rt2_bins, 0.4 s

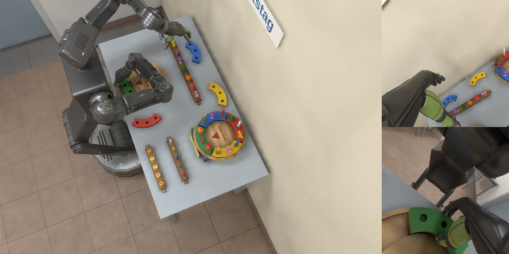R 163 88 55, -2 0 -100, -100 -5 2, 43, tips 15 18 124, 24 76 125, 6 76 125, -10 42 56, -22 42 51. L 469 -41 479, 0 0 -100, -100 0 0, 96, tips 15 12 123, 21 -106 124, 4 -106 125, -13 -107 122, -28 -104 102. Base. Camera 189 -892 1712, 14 33 -93, 93 -37 1

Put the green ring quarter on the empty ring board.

0 128 127 127 128 128 128 180 128 128 128 128 128 128 128 128 128 128 128 128 128 128 128 128 128 128 128 128 128 0 128 128 128 128 128 128 128 128 128 128 128 128 128 128 128 128 128 128
